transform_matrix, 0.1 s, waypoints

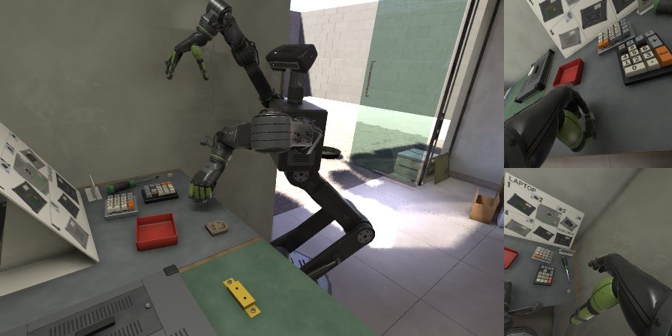R 425 114 400, 0 0 -100, 100 0 0, 96, tips 15 -12 123, 21 106 124, 4 106 125, -13 107 122, -28 104 102. L 377 276 20, -1 -1 -100, -72 -70 1, 4, tips 17 -32 106, 18 -59 108, 6 -43 72, -10 -41 64, -22 -39 58. Base. Camera 331 1082 456, -13 -92 -37, -99 12 4
right matrix: 0.000 1.000 -0.002 0.425 1.000 0.000 -0.002 0.114 -0.002 -0.002 -1.000 0.400; gripper: 0.096; thumb: 0.015 -0.012 0.123; index: 0.021 0.106 0.124; middle: 0.004 0.106 0.125; ring: -0.013 0.107 0.122; little: -0.028 0.104 0.102
left matrix: 0.698 -0.716 -0.010 0.377 -0.716 -0.698 -0.006 0.276 -0.003 0.011 -1.000 0.020; gripper: 0.004; thumb: 0.017 -0.032 0.106; index: 0.018 -0.059 0.108; middle: 0.006 -0.043 0.072; ring: -0.010 -0.041 0.064; little: -0.022 -0.039 0.058
base: 0.000 0.000 0.000

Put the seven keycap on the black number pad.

right matrix: 0.000 1.000 0.000 0.425 1.000 0.000 -0.001 0.114 -0.001 0.000 -1.000 0.400
left matrix: 0.522 -0.853 -0.007 0.395 -0.853 -0.522 0.000 0.271 -0.004 0.006 -1.000 0.056; gripper: 0.003; thumb: 0.018 -0.032 0.105; index: 0.018 -0.057 0.107; middle: 0.006 -0.043 0.073; ring: -0.010 -0.040 0.065; little: -0.021 -0.039 0.058
base: 0.000 0.000 -0.001
